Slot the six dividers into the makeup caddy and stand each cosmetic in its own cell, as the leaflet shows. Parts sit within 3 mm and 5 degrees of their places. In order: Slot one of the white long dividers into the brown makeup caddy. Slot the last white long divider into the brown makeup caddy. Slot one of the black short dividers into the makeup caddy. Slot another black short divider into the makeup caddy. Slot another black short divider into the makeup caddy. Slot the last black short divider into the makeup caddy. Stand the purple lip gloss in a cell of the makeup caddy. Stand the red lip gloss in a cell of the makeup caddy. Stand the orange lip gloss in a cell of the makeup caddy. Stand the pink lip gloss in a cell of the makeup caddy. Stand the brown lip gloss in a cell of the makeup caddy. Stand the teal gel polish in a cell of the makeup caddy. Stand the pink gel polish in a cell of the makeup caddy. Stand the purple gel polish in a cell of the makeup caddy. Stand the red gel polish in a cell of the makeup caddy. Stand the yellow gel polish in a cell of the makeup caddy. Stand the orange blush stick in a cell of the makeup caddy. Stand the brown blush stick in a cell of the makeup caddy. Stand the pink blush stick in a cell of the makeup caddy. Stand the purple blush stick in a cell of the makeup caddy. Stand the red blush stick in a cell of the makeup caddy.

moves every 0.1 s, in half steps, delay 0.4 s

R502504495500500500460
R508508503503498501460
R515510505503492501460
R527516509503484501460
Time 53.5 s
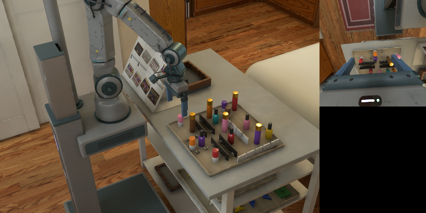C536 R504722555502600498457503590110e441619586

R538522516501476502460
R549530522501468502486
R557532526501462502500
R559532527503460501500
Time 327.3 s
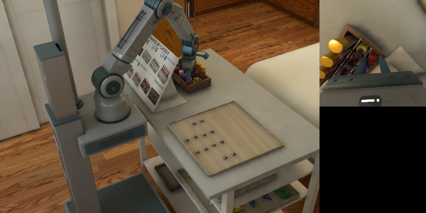C536 R524769681500600500471500404035e493647626

R539438479
R533464481
R523482487
R510496492
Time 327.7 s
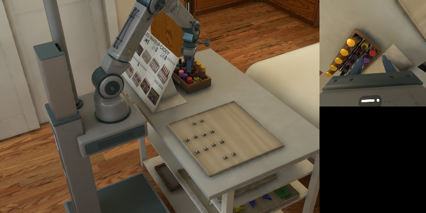C536 R527750679500600500471500404069e487639619

hold
hold
hold
hold
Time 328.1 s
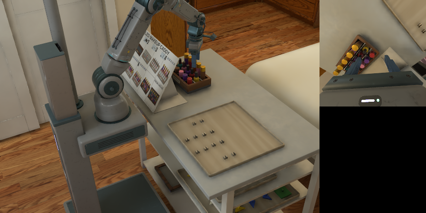C536 R532743677500600500471500404070e486637616

hold
hold
hold
hold
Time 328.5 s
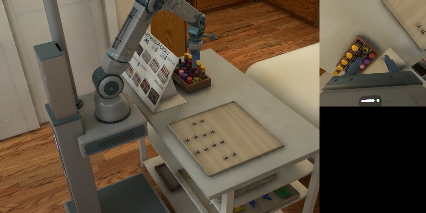C536 R533743676500600500471500404070e486637616

hold
hold
hold
hold
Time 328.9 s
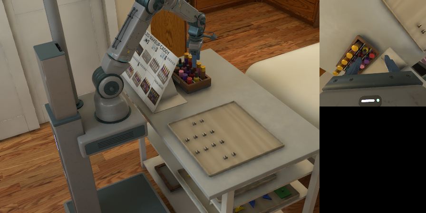C536 R533743676500600500471500404070e486637616

done
